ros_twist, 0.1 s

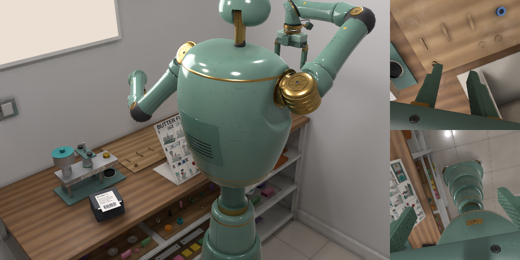R 347 26 582, 0 0 -100, 0 -100 0, 110. L 26 640 227, 0 0 -100, 81 -59 0, 34. Base. Camera -934 -829 1113, 58 65 -48, 73 -68 -3

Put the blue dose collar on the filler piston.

right_twist: {linear: {x: 0.000, y: 0.000, z: 0.000}, angular: {x: 0.00, y: 0.00, z: 0.00}}
right_gripper: {position: 0.110}
left_twist: {linear: {x: 0.197, y: 0.024, z: -0.195}, angular: {x: -0.01, y: -0.02, z: 0.52}}
left_gripper: {position: 0.034}
cmd_vel: {linear: {x: 0.000, y: 0.000}, angular: {z: 0.00}}
